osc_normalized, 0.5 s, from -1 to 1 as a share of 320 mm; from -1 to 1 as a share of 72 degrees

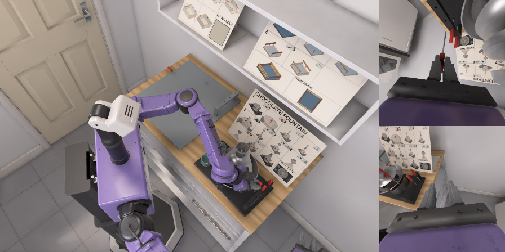R 661 -405 255, 55 64 -53, 76 -65 0, 31. L 559 -160 228, 72 -18 -67, 25 97 0, 12. Base. Camera 200 -490 1325, 12 52 -85, 98 -22 0

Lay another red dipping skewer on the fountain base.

[0.000, 0.000, 0.000, 0.000, 0.000, 0.000, 0.34, 0.014, -0.008, -0.092, -0.002, -0.006, -0.003, 1.00, 0.000, 0.000, 0.000]
